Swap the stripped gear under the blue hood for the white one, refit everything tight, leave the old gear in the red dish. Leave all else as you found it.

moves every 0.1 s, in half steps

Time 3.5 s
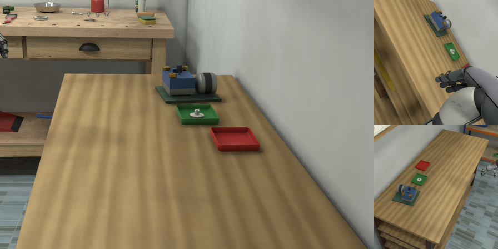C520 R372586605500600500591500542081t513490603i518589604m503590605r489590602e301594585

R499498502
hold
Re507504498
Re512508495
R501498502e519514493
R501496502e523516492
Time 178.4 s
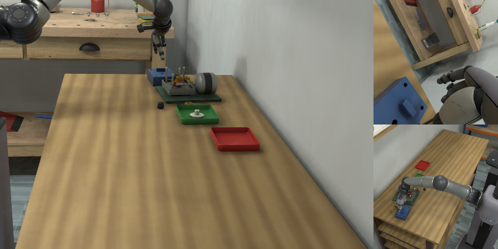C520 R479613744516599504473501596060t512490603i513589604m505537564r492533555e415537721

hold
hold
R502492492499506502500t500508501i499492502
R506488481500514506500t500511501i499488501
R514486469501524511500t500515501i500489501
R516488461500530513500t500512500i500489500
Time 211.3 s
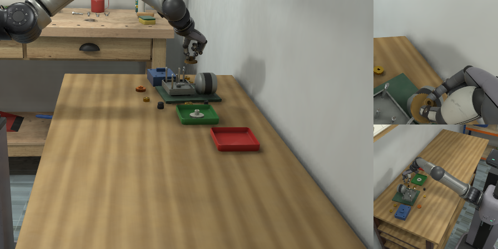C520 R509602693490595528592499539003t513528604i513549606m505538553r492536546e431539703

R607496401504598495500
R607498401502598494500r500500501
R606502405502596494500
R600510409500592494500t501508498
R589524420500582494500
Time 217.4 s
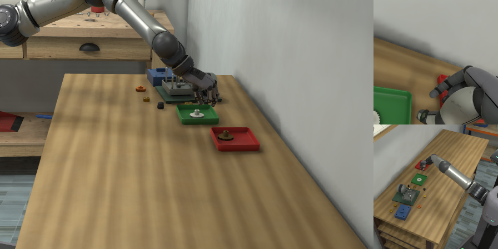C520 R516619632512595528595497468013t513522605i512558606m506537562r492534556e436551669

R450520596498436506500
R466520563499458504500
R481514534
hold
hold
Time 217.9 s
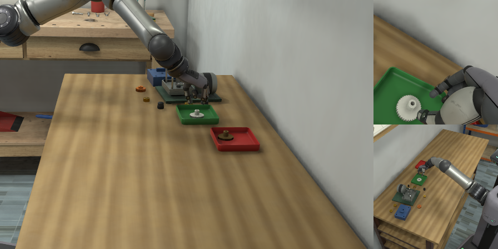C520 R511623643503596529600499492013t513522605i512558606m506537562r492534556e434547671

hold
hold
R501518511499500502500
R504536522
R503546526
R502540521
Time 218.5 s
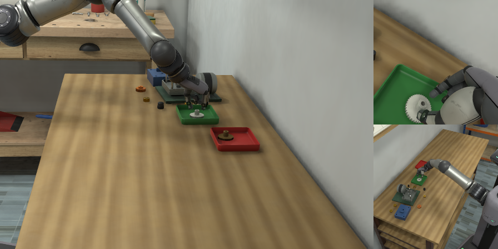C520 R511629646502596529600500492013t513522605i512558606m506537562r492534556e435549671

R498526512
hold
hold
hold
Rt500505500i500495500
Ri500494500
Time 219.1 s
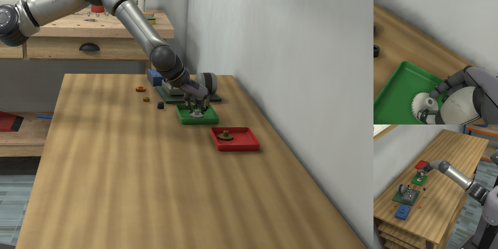C520 R511631647502596529600500492010t513524605i512556606m506537562r492534556e436550670

Rt500505500i501494500
Rt500505500i501494500
Rt500505500i501494500
Rt500502500i500496500
Rt500505498i500494498r500500499
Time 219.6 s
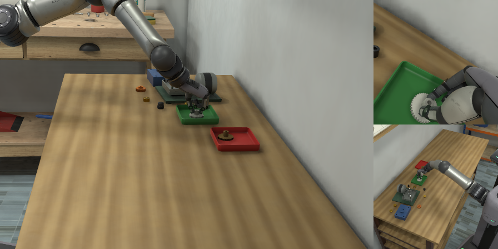C520 R511631647502596529600500492004t513527605i513550606m506537562r492534555e436550670

Rt501508497i502491496m500500497r500500497
Rt501509497
Rt501511497i501491497
Rm500500497r500500498
Rt501510498r500500498
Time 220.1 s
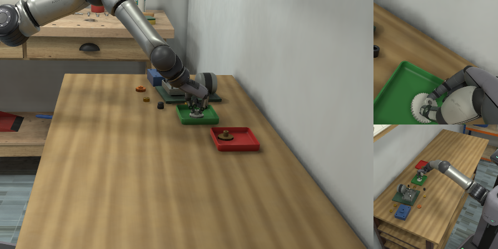C520 R511631647502596529600500492002t512529604i513550606m506537558r492534552e436550670

hold
Rm500500497r500500498
R498496499
R498486499
R498474501m500501498r500501498
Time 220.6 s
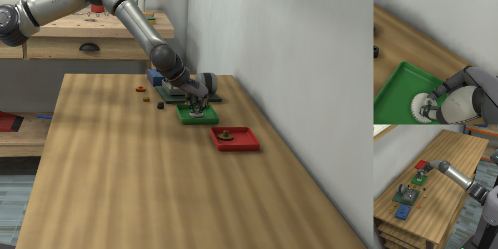C520 R511630647502596529600500492002t512529605i513550606m506537555r492534550e436550670

R498460501
R498454501
R498462501
Rr500501499
hold
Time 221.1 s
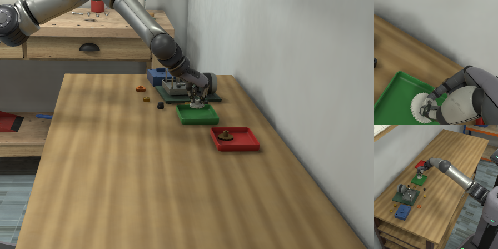C520 R511623647502596529600500492003t512529605i513550606m506538553r492535548e434547672

hold
R486484511500486500500
R472468523500472500500
R452446542500454500500
R436430554500440500500
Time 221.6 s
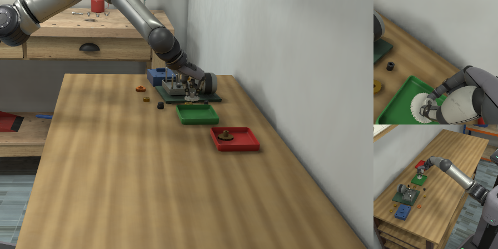C520 R506618651497596529599500510003t512529605i513550606m506538553r492536547e432543673

R428422560499434502500e469456520
R431424556499434502500
R444440546499446502500
R459456533500460500500
R475476520500478500500
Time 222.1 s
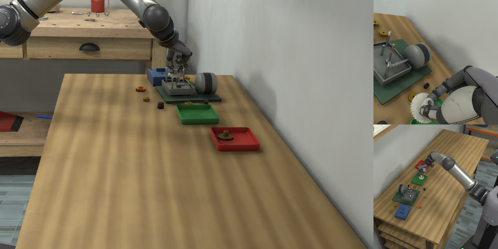C520 R494604662486596525587500549003t512529605i513550606m506538553r492536547e426535677

R487488509
hold
hold
hold
B500499505
B501495518
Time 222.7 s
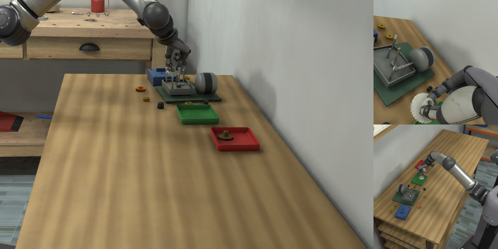C520 R493603664485596524585500552003t512529605i513550606m506538553r492536547e425534677

B502491536
B503487552
B504485560
B504484560
B503487552
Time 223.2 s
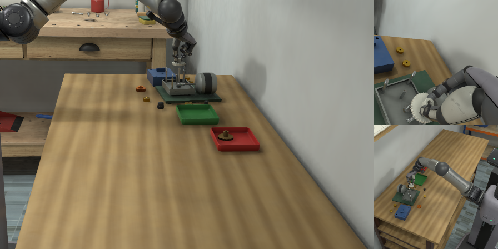C520 R497604696480596521574501567003t512529605i513550606m506538553r492536547e427534695

B502491537
Rt502510497 B501496518
hold
hold
hold
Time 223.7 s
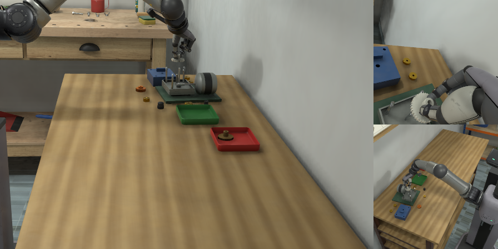C520 R496603704479596520571501571003t513529605i513550606m506538553r492536547e427534701

hold
hold
hold
hold
R496514505
R495528509500498500500
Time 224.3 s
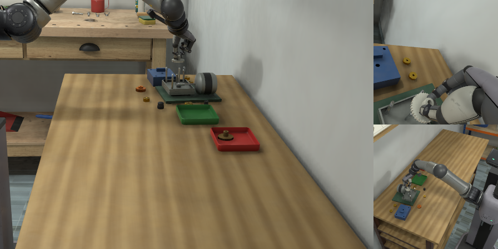C520 R496605704479596520571501571003t513529605i513550606m506538553r492536547e427534701

R495528509
hold
hold
hold
R496516501
R496532501
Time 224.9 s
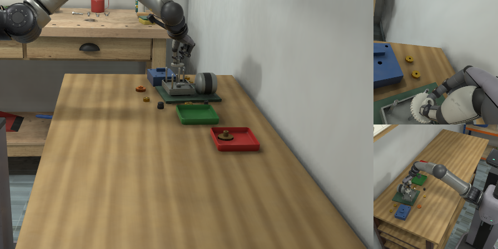C520 R496608705479596520570501571003t513529605i513550606m506538553r492536547e428535701

R498540501
R498534501
R498528501
R496528501
R498534499
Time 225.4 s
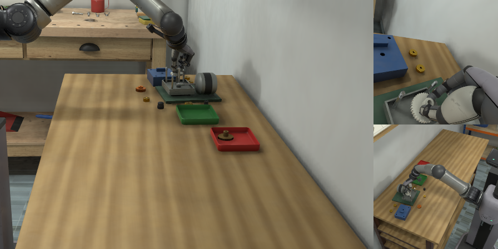C520 R496616705479596520570501571003t513529605i513550606m506538553r492536547e430538700

R498542499
R498540499
R498532501e512518502
R498518501
hold
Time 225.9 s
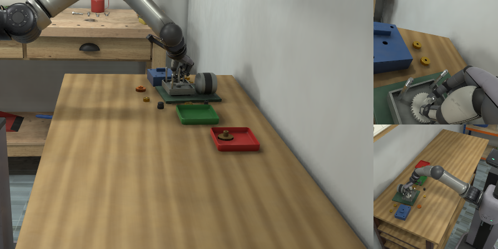C520 R496624705479596520570501571003t513529605i513550606m506538553r492536547e433541699

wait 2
Rt501507498i501493498
Rt500502499i500498499
R498498499t500499500i500501500
Rt500498500i500502500
Rt500497500i499503500
Rt500496500i499504500
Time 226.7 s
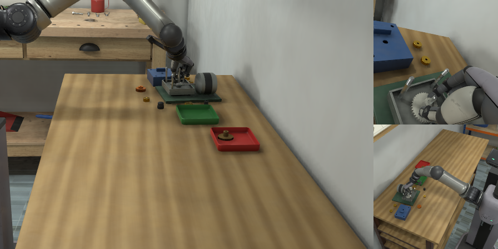C520 R496624705479596520570501571006t513527605i513552606m506538553r492536547e433541699

Rt500493500i499506500m500499504r500499504
Rt500495500i500505500m500500504r500498505
Ri500503499m500500504r500498505
Rm499501503r500499504
Rm500500502r500500503
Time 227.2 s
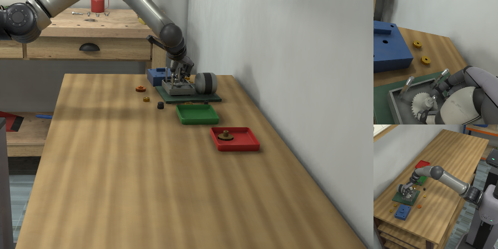C520 R496624705479596520570501571015t512521605i513558605m506538558r492533553e433541699

Rm500500502
Ri500499500m500500502r500500502
Rr500500501
R498496501
R498488501m500500501
R498474501
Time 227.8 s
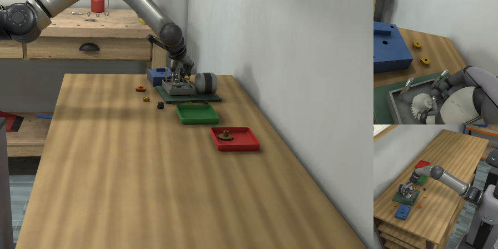C520 R496623705479596520570501571015t512521605i513558605m505538561r492533555e433541700

R498448499
R498428499m500499501
R498424499
R498436501
R498460501m500500501
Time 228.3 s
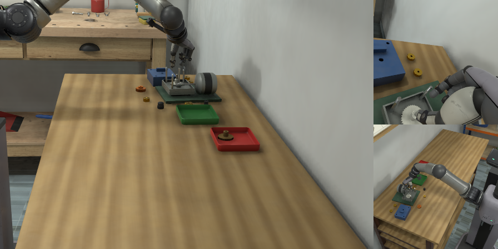C520 R496610705479596520570501571014t512521605i513557605m505537562r492534555e428536701

hold
R498494499
hold
hold
R472494502500502500500t500492499i500509500
R447492503500506500500e463474520
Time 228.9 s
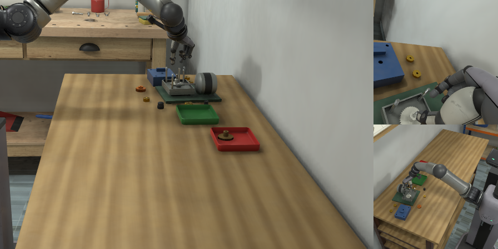C520 R495609705479596520570501571016t512519605i513559605m505537562r492534555e427534701

R413496505501508498500t500493500e441460528
R394506506500510500500e433458530
R389524506500510500500e439462523
R401540504500508500500e456474516
R424556502500506500500
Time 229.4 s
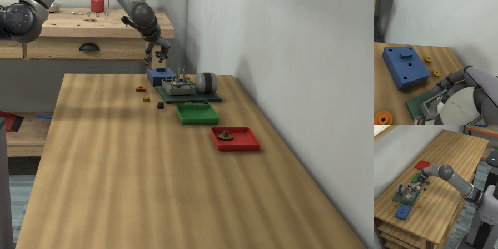C520 R474611707482596521575500566027t512512605i513566605m505537562r492533555e414526707

R447564503501504502500
R468566503
R481562501499502502500
R489542501
hold
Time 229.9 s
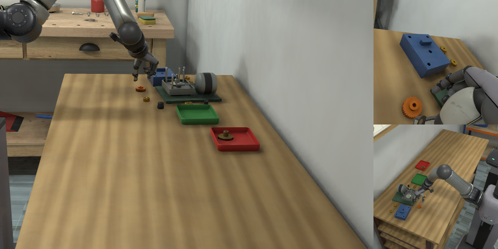C520 R467625707481596522577500564027t512512605i513566605m505537562r492534555e418528706

hold
hold
hold
R496520507
R493540515
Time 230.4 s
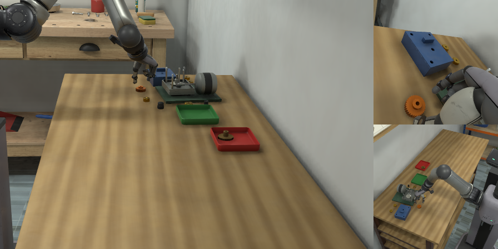C520 R467627708481596522577500564027t512512605i513566605m505537562r492534555e418528706

R491548516
R492540512
R494522507
R495510503
R498502501501500498500
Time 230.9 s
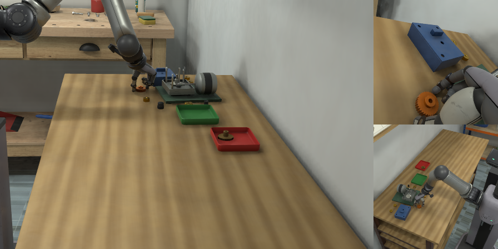C520 R466634710481596522577500564027t512512605i513566605m505537563r492533555e422532705

hold
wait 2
Rt500506499i500496500
R498498501i500495500
Rt500506500
Rt500504500i500496500
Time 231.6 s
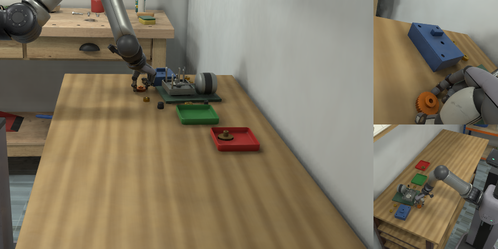C520 R466634710482596522577500564020t513517604i513562605m505537562r492533555e423532705

Ri500496500
Rt500501500i500498500
Rt500503500i500497500m500500499
Rt501508499i501493499m500500497r500500498
hold
Rt501509498i501492498m500500497r500500497
Ri501491498m500500497
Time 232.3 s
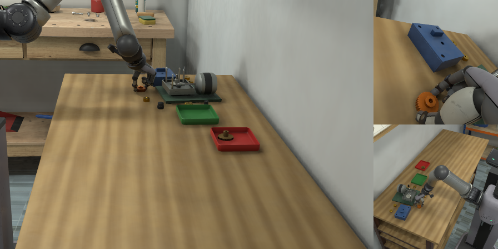C520 R466634710482596522577500564017t513519605i513560605m506537559r492534553e422532705

Rt500508498r500500498
Rm500500497r500500498
hold
R498496499m500500498r500500498
R498488499m500500498r500500498
R498476499
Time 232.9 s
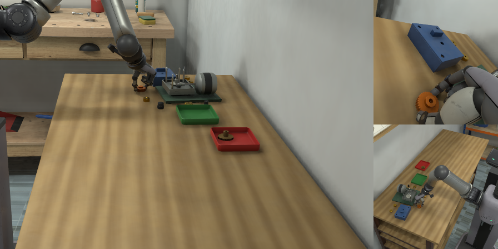C520 R466634710482596522577500564017t513519604i513560605m506537555r492534550e422531705

R498460501
R498452501m500501499r500501499
R498462501
R498480499
R498494499
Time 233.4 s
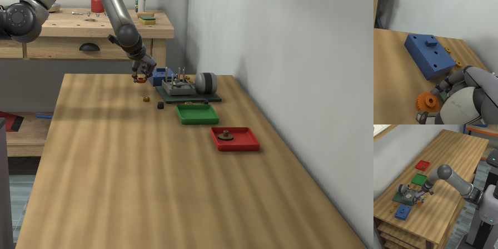C520 R465626710482596522577500564017t513519604i513560605m506538553r492535548e417527706

Rr500501499
hold
R498492499
R500466500
R505434497500502500500e459478511
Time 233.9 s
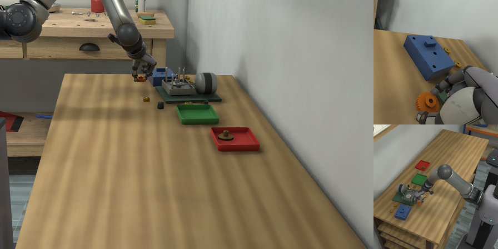C520 R466625710482596522577500564017t513519604i513560605m506538553r492535547e416527706

R519406493500508500500e448474512
R536398486500516500500e455478510
R568410477500528500500e482492503
R594432464502540501500e515508500
R618462456502548501500e542526498
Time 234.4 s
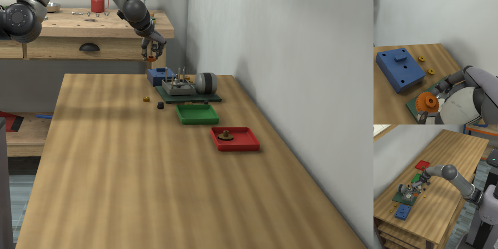C520 R476606706485596525585500552017t513519604i513560605m506538553r492536547e409523708

R622488455500550500500
R601510464500542500500
R573522474501532498500
R538520484501518498500
R514512494
